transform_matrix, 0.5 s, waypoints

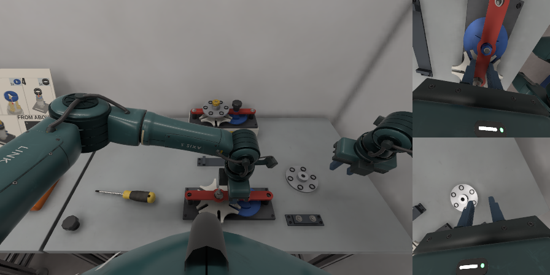R 421 -388 119, 27 -12 -95, -39 -92 1, 33. L 370 -76 60, 1 1 -100, -100 -1 -1, 25. Base. Head 0 46. Camera 110 0 564, 70 0 -72, 0 -100 0
right matrix: 0.882 -0.385 0.272 0.421 -0.366 -0.923 -0.121 -0.388 0.298 0.007 -0.955 0.119; gripper: 0.033
left matrix: 0.005 -1.000 0.006 0.370 -1.000 -0.005 0.007 -0.076 -0.007 -0.006 -1.000 0.060; gripper: 0.025
base: 0.000 0.000 0.000
head: 0.001 0.799

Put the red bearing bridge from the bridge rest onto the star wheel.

left matrix: 0.005 -1.000 0.005 0.370 -1.000 -0.005 0.007 -0.076 -0.007 -0.005 -1.000 0.054; gripper: 0.000
head: 0.003 0.797
